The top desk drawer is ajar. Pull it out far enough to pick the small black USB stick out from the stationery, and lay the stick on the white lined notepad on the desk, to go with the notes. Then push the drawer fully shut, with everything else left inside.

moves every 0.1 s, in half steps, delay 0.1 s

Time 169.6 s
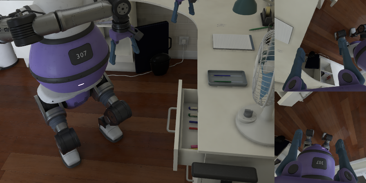C541 R477664488500600500420500440100e402612458 L543664566500600500420500440100e521622643

hold
R500506500 L500506500
R500518500e500518500 L500518500e500518500
R500534500e500536500 L500534500e500536500
R500546500e500544500 L500546500e500546500
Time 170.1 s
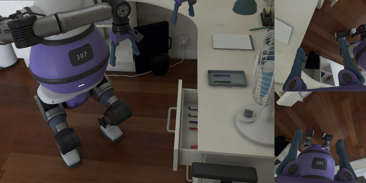C541 R477667488500600500420500440100e403613458 L543668566500600500420500440100e521624643

R500550500e501546498 L500552500e502548501
R500546500e501542498 L500546500e502544501
R500538500e500536500 L500536500e500536500
R500530500e499534502 L500528500e498530499
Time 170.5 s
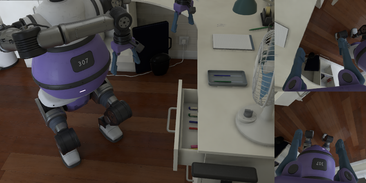C541 R477677488500600500420500440100e403623458 L543678566500600500420500440100e522634643

R500516500e498526504 L500518500e498522499
R500504500
hold
hold
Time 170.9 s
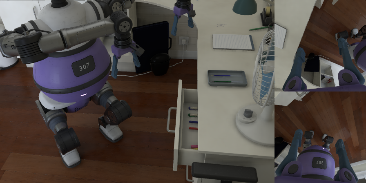C541 R477680488500600500420500440100e402628458 L543681566500600500420500440100e521639643

hold
R502504501500500500496
R505512498502504494500 L500500500
R514522493503508486486
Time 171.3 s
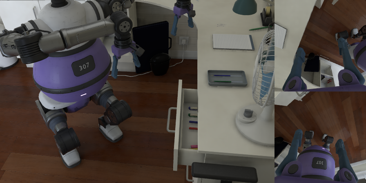C541 R477681488501600500420501441098e403628458 L543681566500600500420500440100e521639643

R522538488505512476500
R533554483509518469487
R540566477510524461500
R547574476512526455488
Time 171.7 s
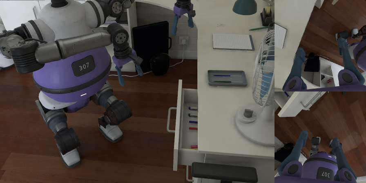C541 R483691485521598504415520451073e399634453 L543681566500600500420500440100e521639643

R547578476514526451500
R547578476516526450491
R547576476518526451500
R549576475518524451493
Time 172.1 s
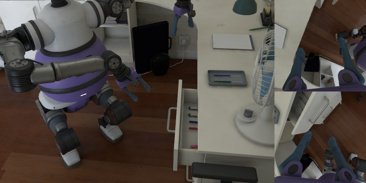C541 R494708479555583506421554472052e392647445 L543681566500600500420500440100e521639643

R549576477520522452500
R545574475522520453496
R540566477520518456500
R533558479518516462500
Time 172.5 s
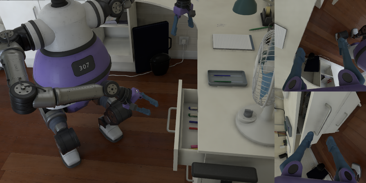C541 R504724474581558507442581494041e387671443 L543681566500600500420500440100e521639643

R524542484513512473500
R515528489508508482500
R509514495
hold
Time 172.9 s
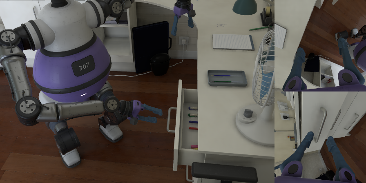C541 R509733472590542505457590506041e383694449 L543681566500600500420500440100e521639643

hold
hold
R509504499e504512510
R520508499e513516516
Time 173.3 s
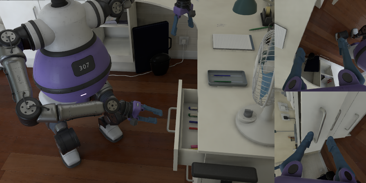C541 R509733472591542505458591506041e382695449 L543681566500600500420500440100e521639643

R530514501e527514520
R539516501
R542518502
R542516502
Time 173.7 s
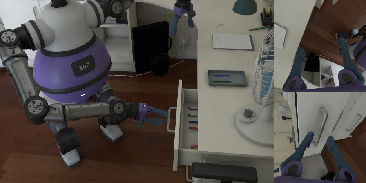C541 R517736472591542505458590506041e388698453 L543681566500600500420500440100e521639643

R534514501
R522510500
R511504500
hold
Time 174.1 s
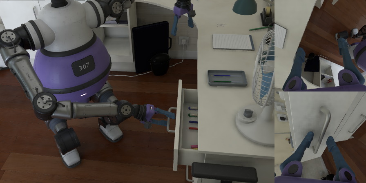C541 R523739472591542505458590506041e396697458 L543681566500600500420500440100e521639643

hold
R500500500501500498460
hold
hold
hold
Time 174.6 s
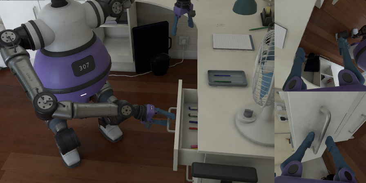C541 R523739472591541505458591506024e396697458 L543681566500600500420500440100e521639643

hold
hold
R498500499
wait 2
R487500501
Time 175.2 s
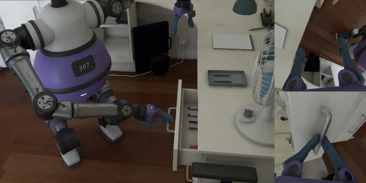C541 R523739472591541505459591506002e396697458 L543681566500600500420500440100e521639643

R471500503
R451500508
R435500510e434538488
R419500512e418548494
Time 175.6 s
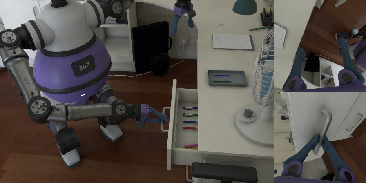C541 R515739473591541504458591506002e389701456 L543681566500600500420500440100e521639643

R410500513e407550500
R405500515e404550508
R405500515e403546516
R405500515e403538520
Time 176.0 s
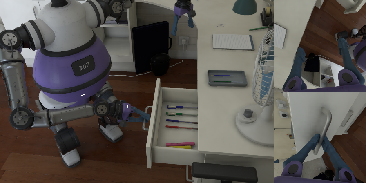C541 R495739476591541504458591506002e369712456 L543681566500600500420500440100e521639643

R408500514e406532524
R417500511e417524524
R431500510e429518525
R449500507e449512520
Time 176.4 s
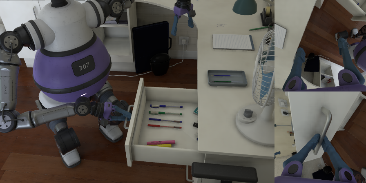C541 R475739479591541505459591506002e348719461 L543681566500600500420500440100e521639643

R468500504e467508517
R484500502
hold
hold
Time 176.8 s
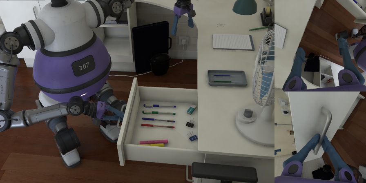C541 R469739480591541505459591506002e340721465 L543681566500600500420500440100e521638643

L510504502496498494500
L523508501493496486500
L539514501488492476500
L552520500485488468500
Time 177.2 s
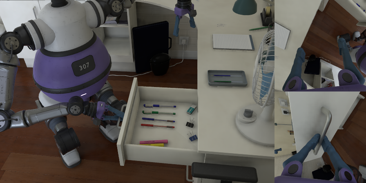C541 R469739480591541505459591506002e340721465 L547683567507600496421503438100e521641644

L563526494480486459500
L564534481478484454490
L547540454477484460500
L522546425482486471482
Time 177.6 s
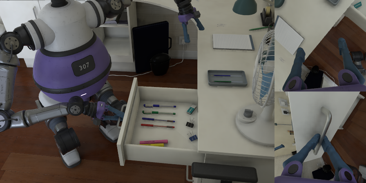C541 R469739480591541504459591506002e340721465 L560689563538591485432516428099e516637649

L498542415488488482500
L482536417492490492491e561666426
L472534415494492498500
L468532409496492500492
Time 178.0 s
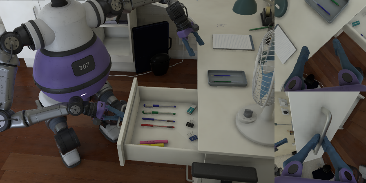C541 R469739480591541505459591506002e340721465 L559698545549585481440516422073e528663637

L466534408496492500500
L465534408496494500493
L465534408496494500500
L466534408496494500494
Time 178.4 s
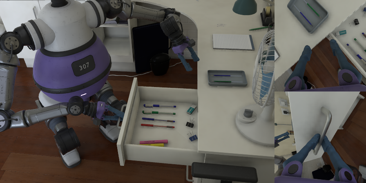C541 R469739480591541504459591506002e340721465 L551706525549585481445513418058e532687612

L465536408496494500500
L465536408495492502496
L466534408495494502500
L466534408496494500500
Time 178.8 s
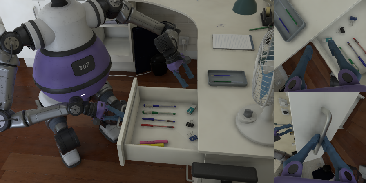C541 R469739480591541504459591506002e340721465 L544714504549585481449510414048e529697590

L466534408496494500500e473514418
L466534408495494502496e472510421
L468534409495494502500e465510423
L466536408495494502500e460506423
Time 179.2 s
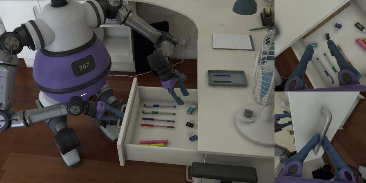C541 R469739480591541504459591506002e340721465 L536722483549585481454507412044e523701570

L466536408493494501500
L468536409493494501497
L468534409495494502500
L466534408495494502500
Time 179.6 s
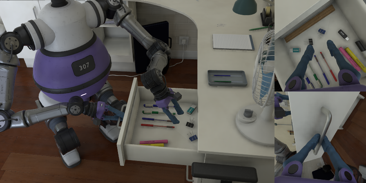C541 R469739480591541504459591506002e340721465 L529729462549585481458504409041e513701552

L470532416496494500500
L476530427496494500500
L482522445495496502500
L487514464
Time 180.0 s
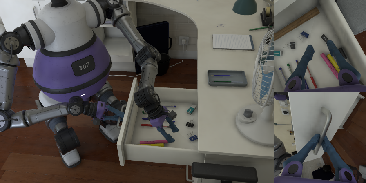C541 R469739480591541504459591506002e340721465 L522736445550585482463502407041e500697536

L494510482
L500504494
hold
hold
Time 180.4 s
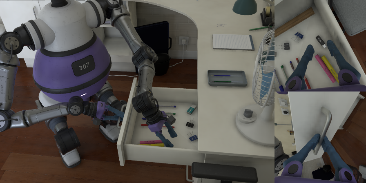C541 R469739480591541504459591506002e340721465 L521737441549585481463500407041e496695532

L505508498
L512516496
L522526494
L528534490
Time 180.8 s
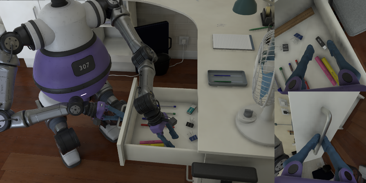C541 R469739480591541504459591506002e340721465 L523740441549585481463500407041e495695532

L526538489
L520536493
L515530495
L510520498
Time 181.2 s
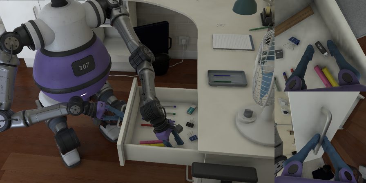C541 R469739480591541504459591506002e340721465 L529748439549585481463500407041e492693529

L503510497
hold
hold
hold
L499500502500500500471
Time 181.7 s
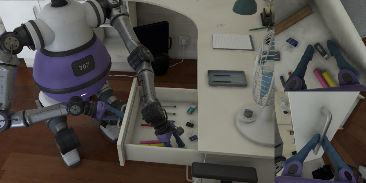C541 R469739480591541504459591506002e340721465 L529750438549585480463500407041e491693528

hold
hold
hold
hold
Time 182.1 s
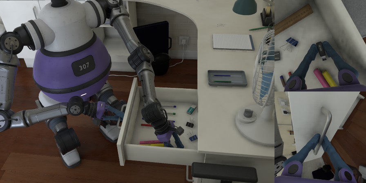C541 R469739480591541504459591506002e340721465 L529750438549585480463500407017e491693528

hold
L500500500500500500494
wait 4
R500500500
hold
hold
hold
R500500500500500500534 L497486501
L496470505
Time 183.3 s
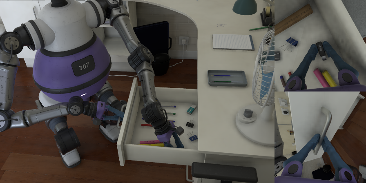C541 R469739480591541505459591506002e340721465 L529750439549585481463500407017e491693528

L498452516
R497500501 L499436530
R486500503 L501424544
R473500502e473502508 L504416554
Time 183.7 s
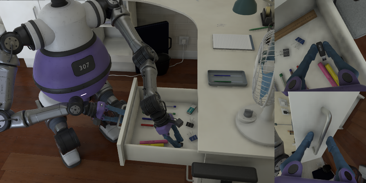C541 R469739480591541505459591506040e340721465 L529740442549585480463500407017e498695533

R457500495e456498512 L507412557
R444500483500500500511e442488511 L510414560
R450500453e446466484 L516418565
R464502425500500500521 L524428573
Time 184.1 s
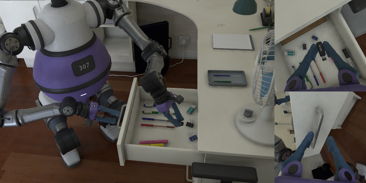C541 R460739478591541504458591506040e330720467 L530720454549585480463499407017e508696542

R473500409 L534442579e549492555
R474500407500500500506 L543454585
R476500417 L551468586502500501500
R481500430500500500503 L557480588
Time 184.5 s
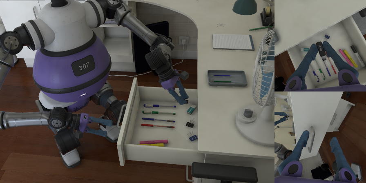C541 R453739460591541504458591506067e323705456 L537706472549585480463499407017e519695554

R486500449 L560488590
R490500466 L563494589
R495500485 L562494586
L562494586500500500500e527490587
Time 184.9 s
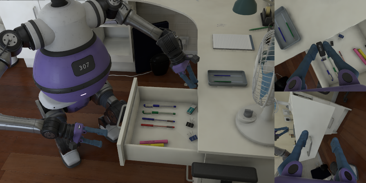C541 R449739448591541504459591506070e322693448 L550703491549585480462500407017e526696572

R500500500 L562494586
L561494588
L560494585
L562494586
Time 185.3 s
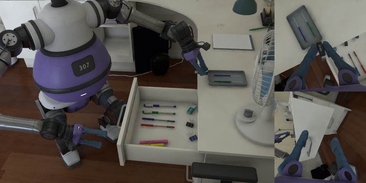C541 R449739447591541504459591506070e322692448 L564702511549585479462499407017e531694592

L562494586502500501500
L561492588
L561492588
L561494588
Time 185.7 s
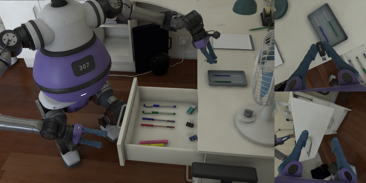C541 R449739447591541504458591506070e322692448 L577700530549585480462500408017e532690611

L562494586500502500500e489456580
L560494585e487450575
L561494588
L561494588
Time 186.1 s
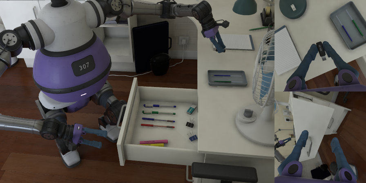C541 R449739447591541504459591506070e322692448 L591699550548585479461500408017e529680628

L561496588
L560500585
L560510585
L558518585
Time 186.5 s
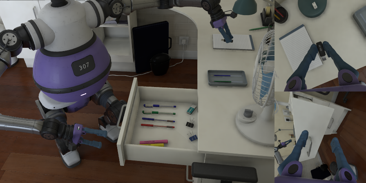C541 R449739447591541504459591506070e322692448 L605698569548585479461499408017e526672638

L551524575
L544526561
L532522543
L519514527501500498500
